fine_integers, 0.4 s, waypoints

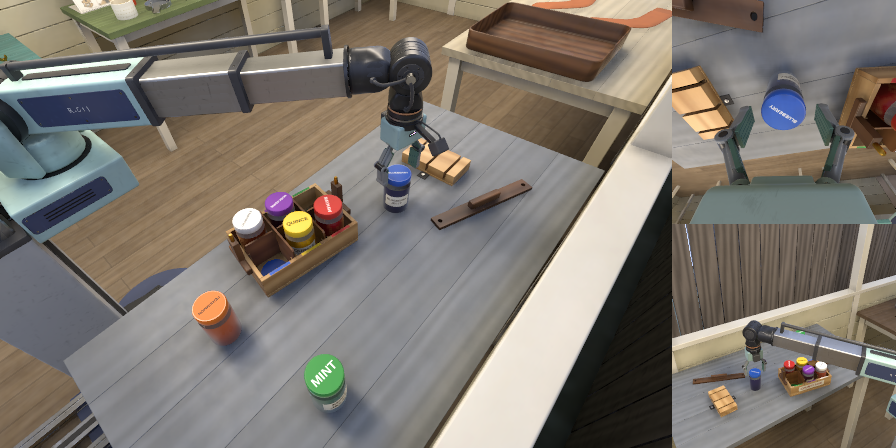R 515 -615 104, 0 1 -100, -98 20 0, 78. Base. Camera 10 -925 621, 46 46 -76, 66 -75 -6
51456,-61452,10422,-19850,24330,89,7764,0,0,0

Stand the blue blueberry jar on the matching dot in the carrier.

51493,-61474,9149,-19859,24360,-34,3762,-42,-5,-1
